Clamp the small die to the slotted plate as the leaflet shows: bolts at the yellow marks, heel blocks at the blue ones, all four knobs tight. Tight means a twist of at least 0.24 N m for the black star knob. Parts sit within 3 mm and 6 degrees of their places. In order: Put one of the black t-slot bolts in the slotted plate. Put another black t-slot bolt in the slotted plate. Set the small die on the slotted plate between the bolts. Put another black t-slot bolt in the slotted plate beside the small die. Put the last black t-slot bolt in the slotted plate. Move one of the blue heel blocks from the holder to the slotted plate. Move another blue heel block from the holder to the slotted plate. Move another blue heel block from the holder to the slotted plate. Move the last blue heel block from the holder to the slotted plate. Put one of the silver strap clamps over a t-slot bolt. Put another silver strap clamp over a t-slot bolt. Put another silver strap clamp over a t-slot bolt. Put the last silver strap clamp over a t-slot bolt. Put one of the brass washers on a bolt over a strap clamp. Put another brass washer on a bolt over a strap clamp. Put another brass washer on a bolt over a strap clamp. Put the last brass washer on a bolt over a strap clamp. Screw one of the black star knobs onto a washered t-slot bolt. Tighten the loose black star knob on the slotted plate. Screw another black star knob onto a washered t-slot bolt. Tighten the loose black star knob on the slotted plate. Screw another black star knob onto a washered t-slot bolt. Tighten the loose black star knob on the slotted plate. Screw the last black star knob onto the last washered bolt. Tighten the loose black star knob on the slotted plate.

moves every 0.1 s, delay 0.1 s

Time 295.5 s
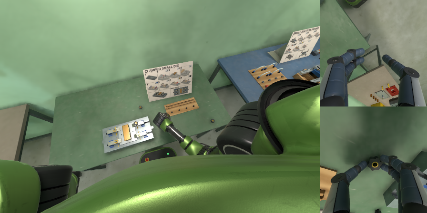C564 R506734320492599490438487422028t500477645i512522647m488522647e558654252 L322651204500600500462500407040t500529645i512472646m488471647e400644228

Rt500499500i500498500m500498500
Rt500503499i500498499m500497499
Rt500506497i500496498m500495498
Rt500510497i500494498m500494498
Rm500494498
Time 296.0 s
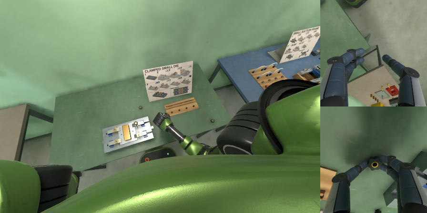C564 R506734320492599489438487422024t500478645i512520646m488520647e558654252 L322651204500600500462500407040t500529645i512472646m488471647e400644228

hold
Ri500494498
Rm500493498
hold
R501498499
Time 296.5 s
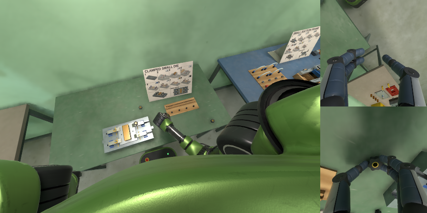C564 R506734320492599489438487422023t500480645i512520646m488520647e558654252 L322651204500600500462500407040t500529645i512472646m488471647e400644228

R501488499
R500475499500498500500
R495456497500493501500
R488443494500487500500
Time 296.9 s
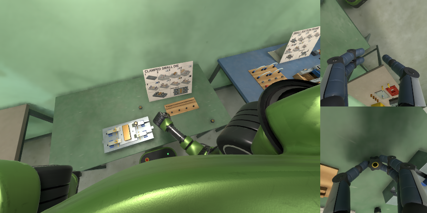C564 R506731320492599490439487422023t500480645i512520646m488519647e559654252 L322651204500600500462500407040t500529645i512472646m488471647e400644228

R474439488500477500500
R460443482500469500500
R446455476500460500500
R437467472500455500500
